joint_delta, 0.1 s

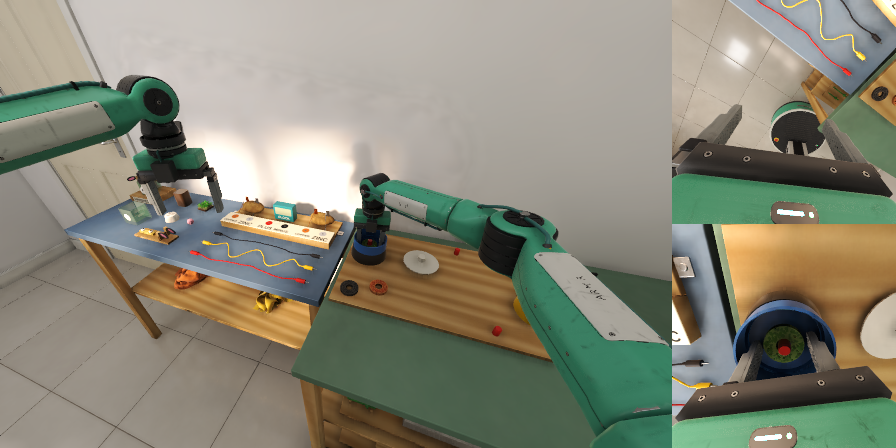R joints 86 19 -94 50 -90 83 -133, 786 -183 60, 1 0 -100, -26 -96 0, 61. L joints 116 42 -100 87 108 -98 44, 632 262 315, 0 0 -100, 0 -100 0, 110. Torso joints 576. Base. Camera 145 -8 586, 82 -8 -56, -9 -100 0

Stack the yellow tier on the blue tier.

R510503503508503510504500 L500500500501500500500500 B500500500
